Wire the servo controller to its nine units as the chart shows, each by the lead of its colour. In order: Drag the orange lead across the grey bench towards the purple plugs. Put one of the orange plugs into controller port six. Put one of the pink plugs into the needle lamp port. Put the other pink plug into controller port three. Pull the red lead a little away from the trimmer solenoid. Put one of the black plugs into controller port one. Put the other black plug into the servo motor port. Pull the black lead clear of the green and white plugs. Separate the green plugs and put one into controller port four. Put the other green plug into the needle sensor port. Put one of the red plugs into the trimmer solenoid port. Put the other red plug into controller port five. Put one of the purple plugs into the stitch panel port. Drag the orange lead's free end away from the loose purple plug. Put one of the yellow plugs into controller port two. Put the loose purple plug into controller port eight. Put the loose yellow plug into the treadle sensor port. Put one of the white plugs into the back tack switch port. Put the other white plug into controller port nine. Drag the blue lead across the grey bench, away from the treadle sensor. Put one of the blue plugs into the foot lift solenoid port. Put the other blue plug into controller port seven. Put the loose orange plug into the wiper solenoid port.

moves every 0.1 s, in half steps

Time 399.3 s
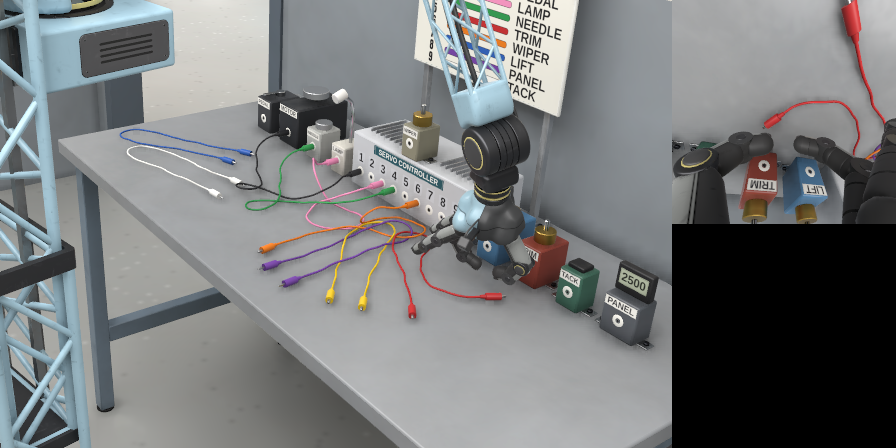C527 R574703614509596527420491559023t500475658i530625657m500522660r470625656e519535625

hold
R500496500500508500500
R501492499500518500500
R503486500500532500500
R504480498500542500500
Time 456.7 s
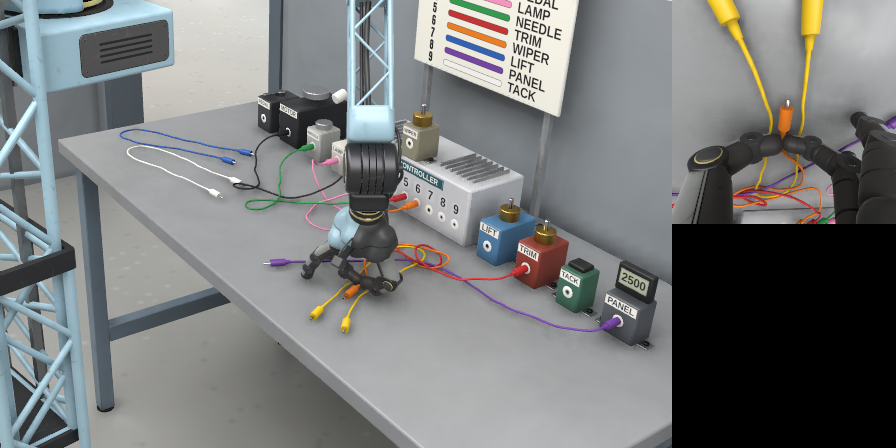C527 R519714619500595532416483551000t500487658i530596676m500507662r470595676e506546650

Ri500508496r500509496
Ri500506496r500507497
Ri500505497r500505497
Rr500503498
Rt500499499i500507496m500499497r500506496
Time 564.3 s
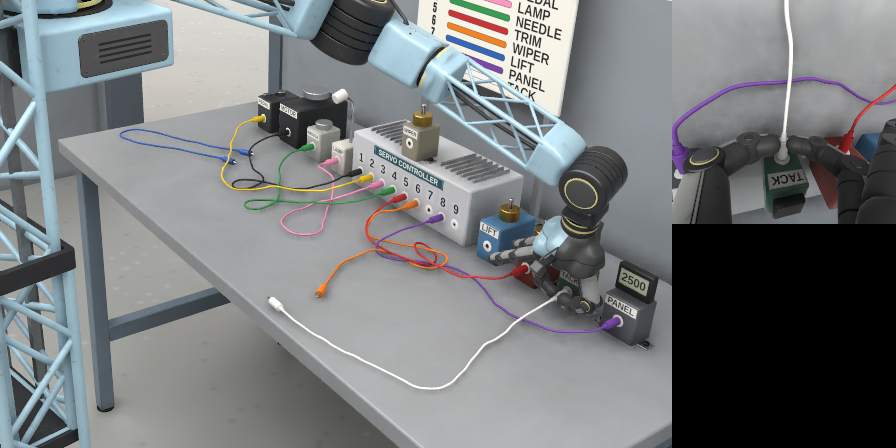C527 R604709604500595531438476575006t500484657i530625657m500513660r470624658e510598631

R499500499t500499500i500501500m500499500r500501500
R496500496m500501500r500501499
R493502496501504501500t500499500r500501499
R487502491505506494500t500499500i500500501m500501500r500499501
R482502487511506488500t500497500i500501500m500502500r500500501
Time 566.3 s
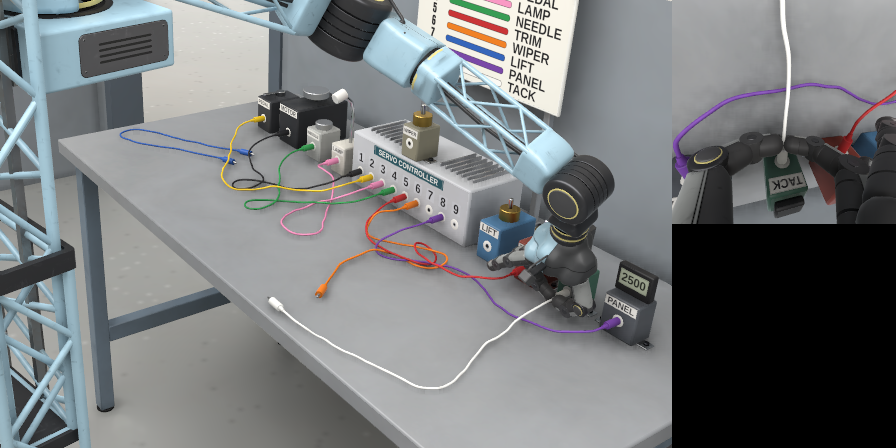C527 R603710602507593536440475576000t500487658i530618663m500510660r470612667e509597634

Rt500515490i500492506m500476484r500495503
Ri500492506r500498501
Ri500492505r500498501
Ri500492505r500494504
Ri500495503
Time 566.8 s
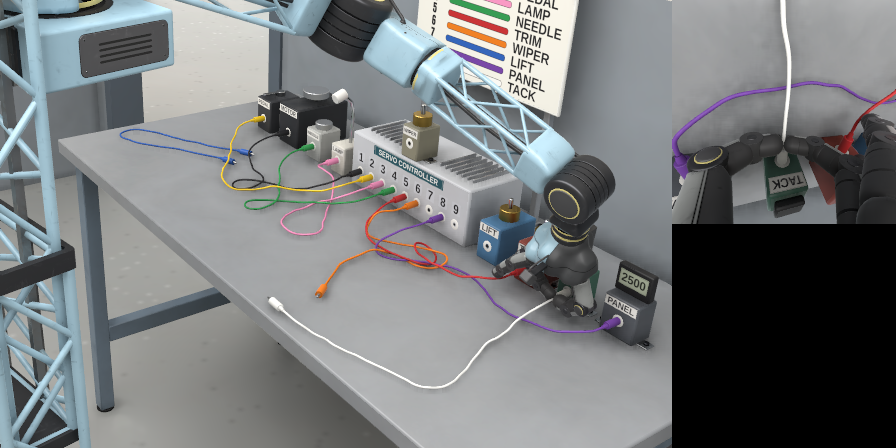C527 R603710603507593536440475576000t500487658i530605671m500510660r470608670e509597633

R503498503t500509493i500503498m500484489r500499500
R500500500t500498499i500513491m500500497r500508494
R499500499t500489501i500515490m500511500r500518487
R497496497t500488502i500514489m500514501
R491482495t500489501i500510492m500514502r500512490
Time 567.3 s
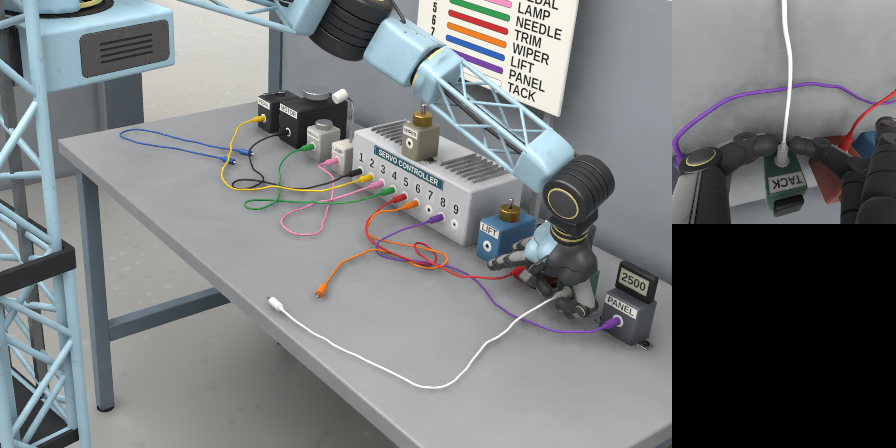C527 R602710602507593536439475575018t500478658i530620661m500519659r470621660e509597634

R485466489t500495500m500506501e491488522
R468442476m500501500r500502498
R449430464500496500500
R423440469499482499500t500501500
R401466478496466499500e464502549
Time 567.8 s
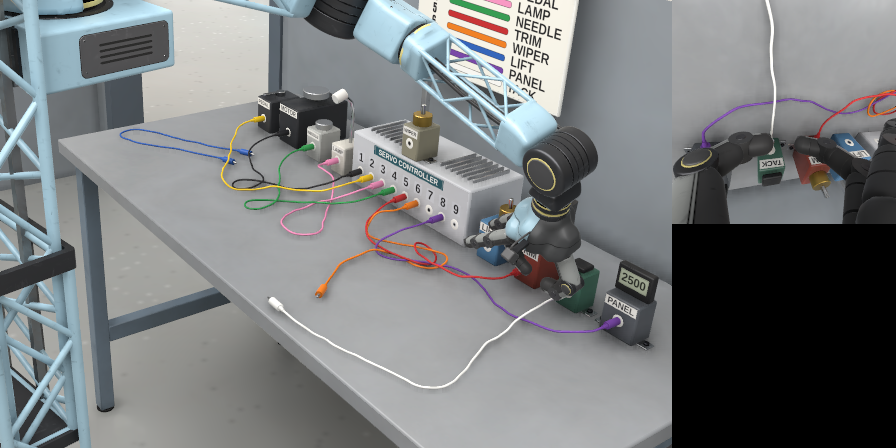C527 R589695596506593536433477570024t500475658i530625657m500523660r470624657e505591643

R390484490496456499500e457520548
R389492497496450499500e454526545
R388498499497446500500e451532542
R390500500497446500500e447536541
R390502503499446499500e441540541
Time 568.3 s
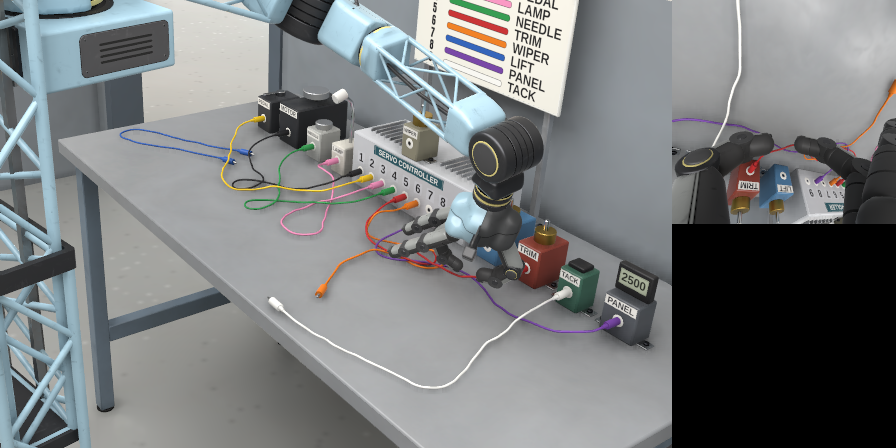C527 R560693595493594533408481535024t500476658i530625657m500523660r470624657e492597656

R391502504499446499500e447516544
R390502503499444499500e450504544
R391502504499444499500e446506543
R390506503499444499500e446498545
R390506506500444497500e441500544
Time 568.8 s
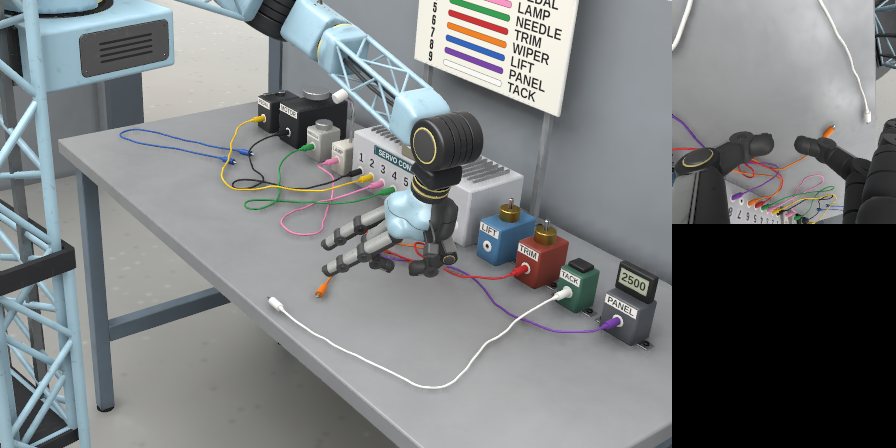C527 R531694596483595526402486487024t500476658i530625657m500523660r470624657e477600667

R391504504500444497500e441494544
R391506504499444499500e439492544
R390506506500444500500e429500543
R390506506501444499500e433488542
R391508504501444499500e426492541
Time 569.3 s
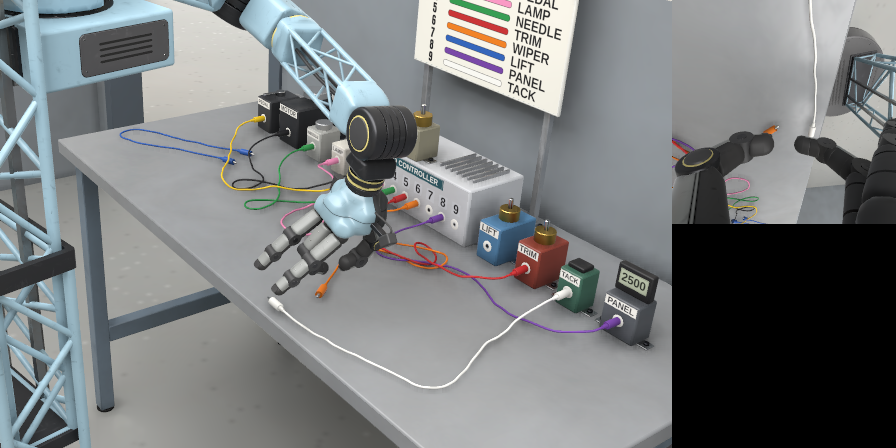C527 R503695597476596516420490441024t500476658i530625657m500523660r470624657e460599679

R395512506501446499500e416506537
R405520504501454499500e432498530
R424524504501462499500e450490522
R455528502500478500500e469498510
R482530502499490501500
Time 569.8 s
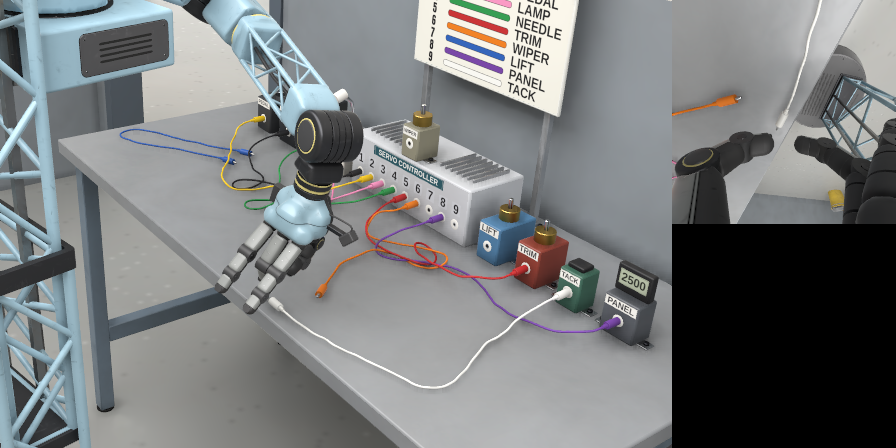C527 R484701598474596509443493418024t500476658i530625657m500523660r470624657e444598686

R494520500
hold
hold
hold
Re513486501
Re533462503
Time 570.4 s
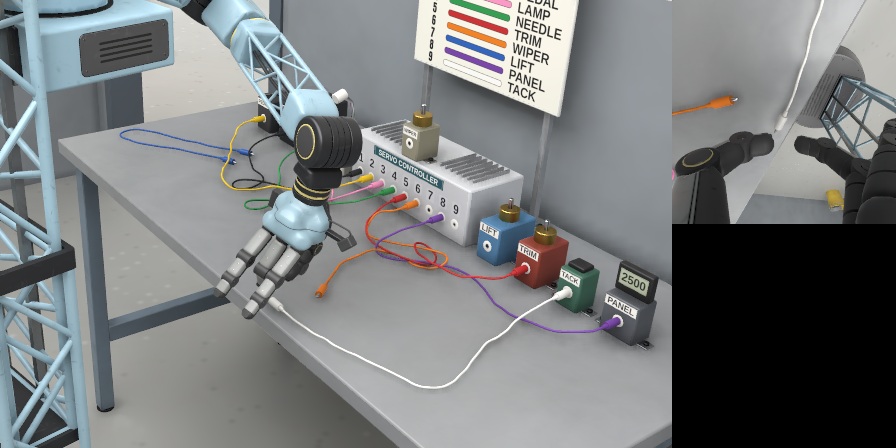C527 R484703598474596509444492418024t500476658i530625657m500523660r470624657e445598686

Re550442502
R503500500e554436500
Re554434497
Re552438493
R500498500e552436490
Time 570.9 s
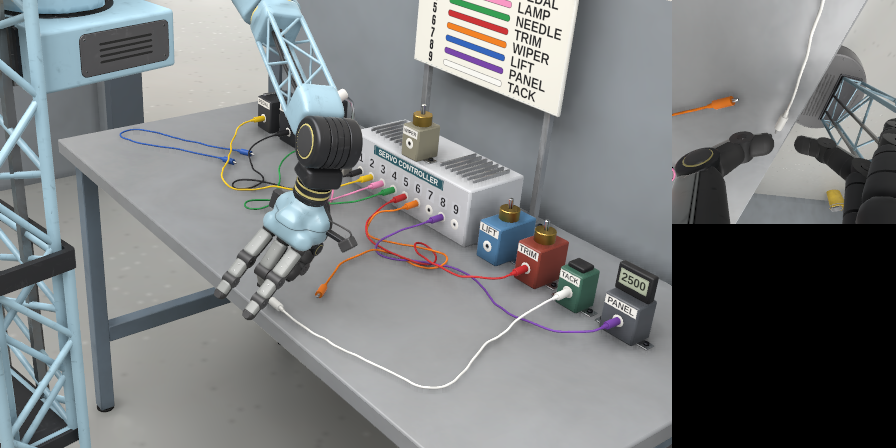C527 R484703598474596509444493418024t500476658i530625657m500523660r470624657e459582685

Re550442486
Re550442483
Re551442479
Re555436474
R501498499e552444472
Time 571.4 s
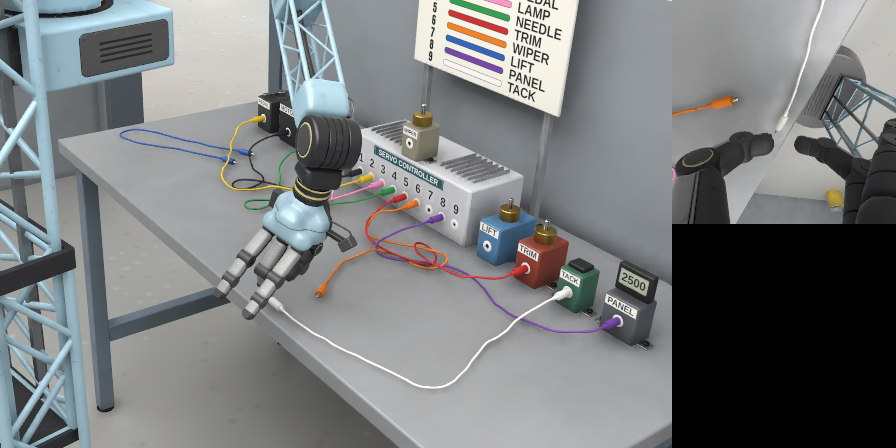C527 R484703598474596509444493418024t500476658i530625657m500523660r470624657e473567680

Re548444473
Re549448466
hold
hold
hold
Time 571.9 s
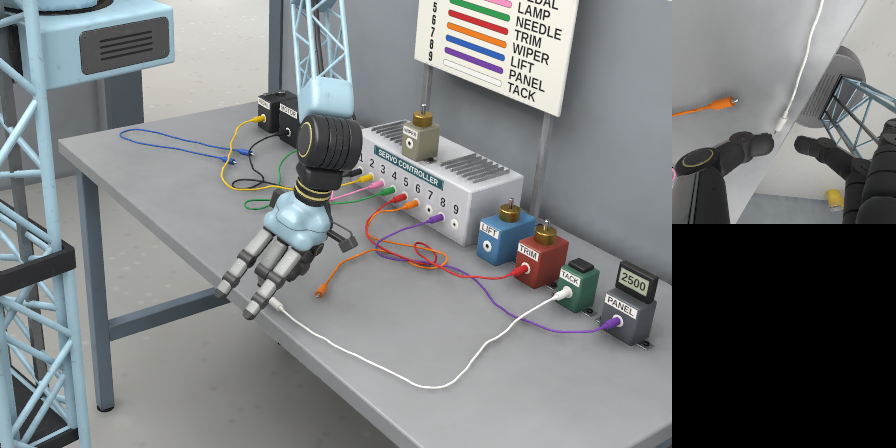C527 R484703598473596509444492418024t500476658i530625657m500523660r470624657e482557674

R500500500
Re597404413
hold
hold
hold
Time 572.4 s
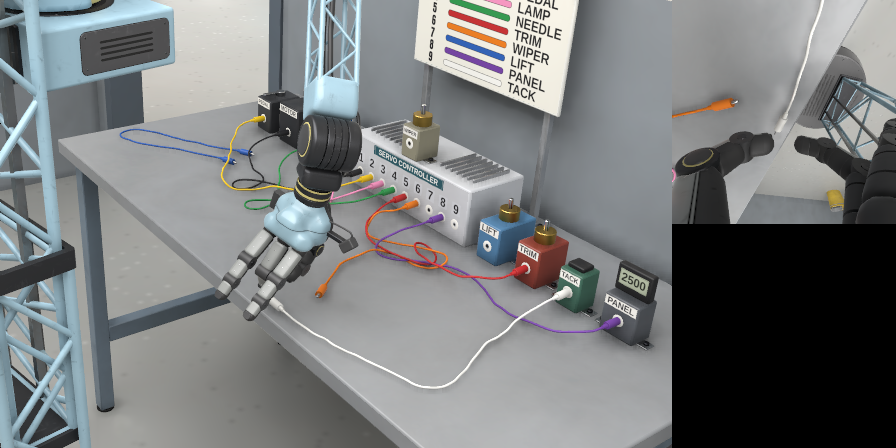C527 R484703598474596509444493418024t500476658i530625657m500523660r470624657e494545663

R496498504
hold
hold
R500518497500504500500
R499536499499506501500
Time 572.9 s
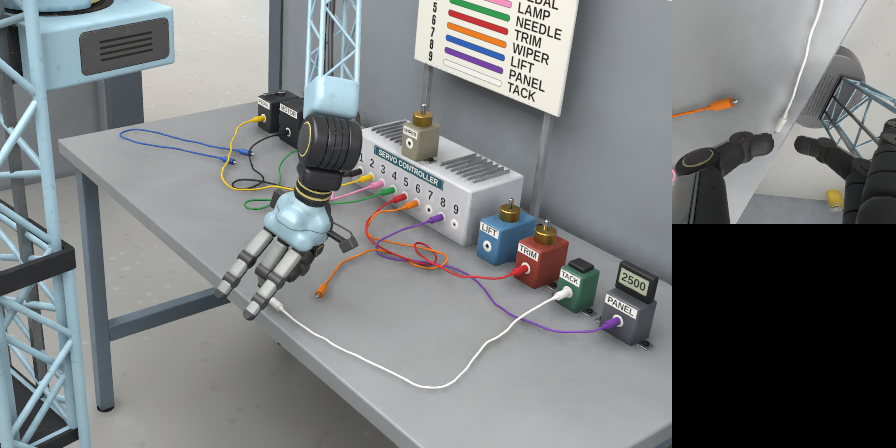C527 R484704598474596509443492418024t500476658i530625657m500523660r470624657e494546663

R500552494499506501500
R501558496499506499500
R497548497499504499500
R500530500
R501514499
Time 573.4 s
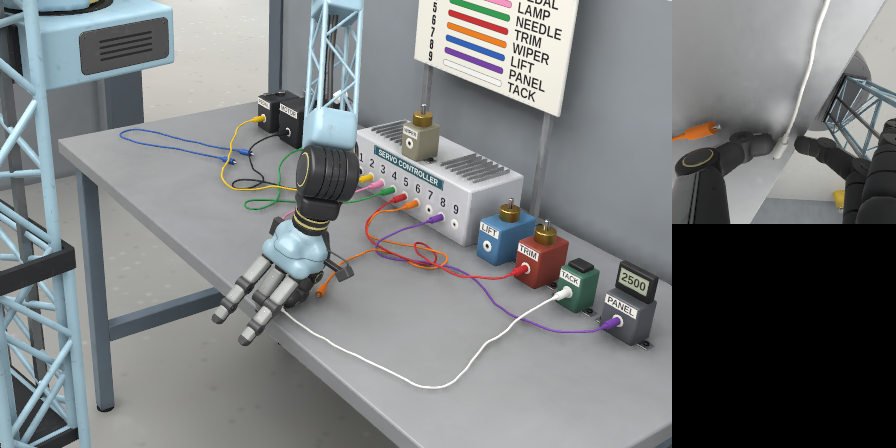C527 R484715598473596509440491420023t500476657i530625657m500523660r470624657e496557661

Rt500499501
hold
Rt500498502
Rm500498500
Rt500502502m500495500
R501502499
